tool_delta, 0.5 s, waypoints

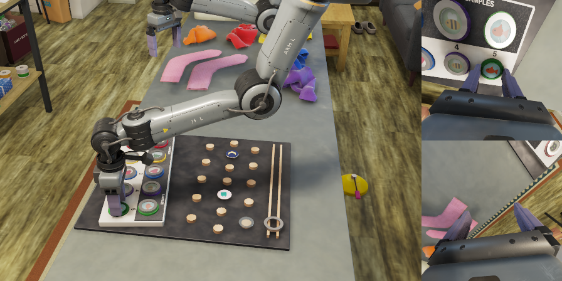R -157 622 1484, 0 100 0, -69 0 -73, 94. L -246 815 927, 0 100 0, -1 0 -100, 47. Base. Camera 859, 0 56 83, 100 1 0

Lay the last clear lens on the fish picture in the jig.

L502500488500500502500 B500500500
